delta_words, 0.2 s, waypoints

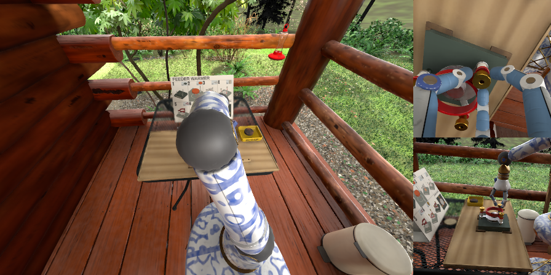R 49 537 448, 1 100 1, -8 1 -100, 30, tips 0 -24 147, 20 10 146, -19 13 146. Camera 1378, 0 73 69, 100 0 0

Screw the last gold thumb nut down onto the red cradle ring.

R up 17 ccw 1 open 2t500500500i501502500m498500500
